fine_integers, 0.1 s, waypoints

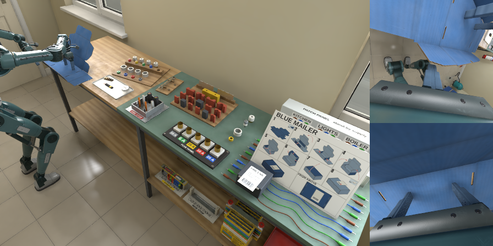R 511 -9 835, -8 0 -100, -1 -100 0, 99. L 354 165 853, 6 -64 -76, -1 -76 64, 0. Base. Camera -190 -1788 1810, 56 49 -67, 67 -75 1
51081,-915,83539,-31388,168,1223,9893,35445,16482,85257,24407,166,763,0,0,0,0

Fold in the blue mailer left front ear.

50820,-1100,82178,-31397,84,1411,9950,35520,16407,85182,24502,135,776,0,20,-56,-6
